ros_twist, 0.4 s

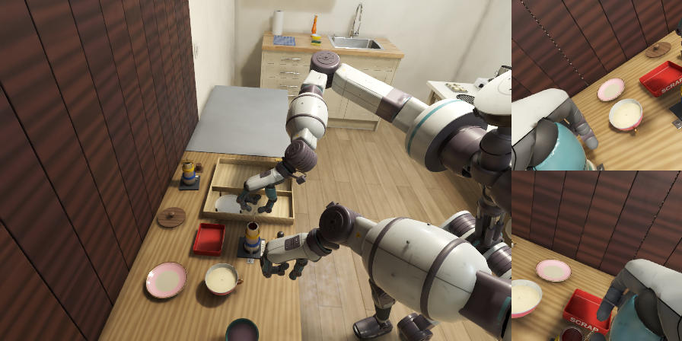R 697 -261 166, 19 18 -97, 92 -36 11, 8, tips 24 38 133, 26 78 135, 9 55 93. L 707 10 201, 1 0 -100, -94 34 0, 27, tips 21 -25 153, 22 -91 155, 9 -54 92. Camera 936 414 900, -26 -75 -61, -95 30 4

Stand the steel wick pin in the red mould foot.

right_twist: {linear: {x: 0.005, y: 0.011, z: -0.044}, angular: {x: 0.02, y: 0.00, z: -0.01}}
right_gripper: {position: 0.008}
right_thumb: {thumb_x: 0.000, thumb_y: 0.000, thumb_z: 0.000}
right_index: {index_x: 0.000, index_y: 0.000, index_z: 0.000}
right_middle: {middle_x: 0.000, middle_y: 0.000, middle_z: 0.000}
left_twist: {linear: {x: 0.000, y: 0.000, z: 0.000}, angular: {x: 0.00, y: 0.00, z: 0.00}}
left_gripper: {position: 0.027}
left_thumb: {thumb_x: 0.000, thumb_y: 0.000, thumb_z: 0.000}
left_index: {index_x: 0.000, index_y: 0.000, index_z: 0.000}
left_middle: {middle_x: 0.000, middle_y: 0.000, middle_z: 0.000}
